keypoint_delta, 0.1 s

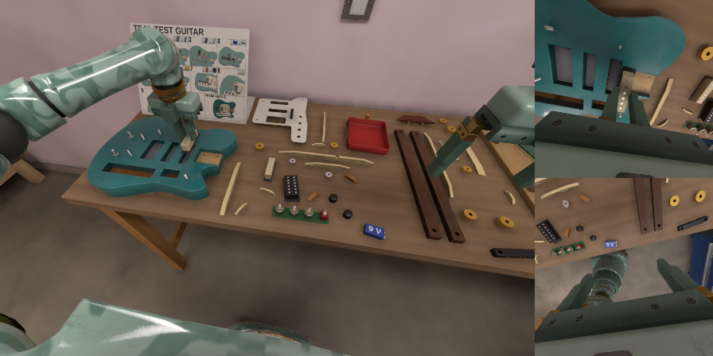R 317 241 199, 0 100 0, 98 0 -17, 110. L -219 383 450, 0 100 1, 99 0 -17, 18. Base. Head 10 52. Camera 1361, 0 79 62, 100 0 0

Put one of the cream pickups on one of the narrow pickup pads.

R500500500500500500500500500 L478514502480499503515499496 E500500
